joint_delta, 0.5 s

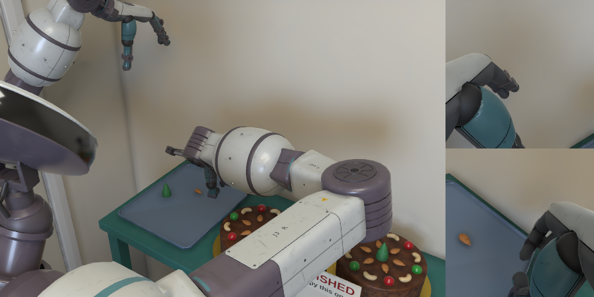R joints 123 21 -103 99 51 -70 84, 784 104 919, 4 1 -100, 99 10 4, 10, tips 24 37 133, 26 79 136, 9 54 93. L joints 103 47 -27 101 56 -98 22, 790 345 1289, 22 -1 -98, -97 12 -22, 119, tips 22 14 152, 30 -130 154, 6 -130 154. Torso joints 405. Camera -131 -520 1726, 71 48 -52, 55 -84 -2

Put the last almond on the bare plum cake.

R461345501343493383650499t500500500m500500500 L499500501501500501501500 T501
